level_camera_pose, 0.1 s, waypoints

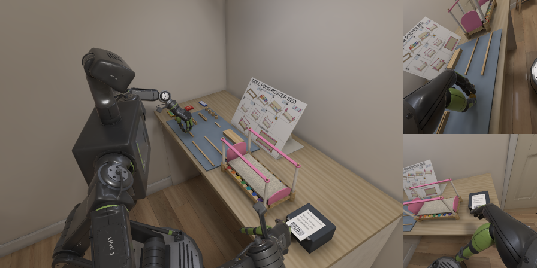R 132 658 447, -32 66 68, 94 18 28, 96, tips 15 -12 123, 21 106 124, 4 106 125, -13 107 122, -28 104 102. L -148 790 1187, 3 100 -1, -93 4 37, 7, tips 15 -35 125, 24 -56 125, 6 -59 126, -10 -41 64, -21 -40 57. Base. Camera 839, -4 57 82, 100 7 0
R533664362468566568594518528096t500500500i500500500m500500500r500500500l500500500 L463698547503600499407504537007t500500500i500500500m500500500r500500500l500500500 B500500500

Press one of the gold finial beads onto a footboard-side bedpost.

R533665362468567567594518528096 L465688544503600499407503537000t500495498i500501500m500504498r500501500
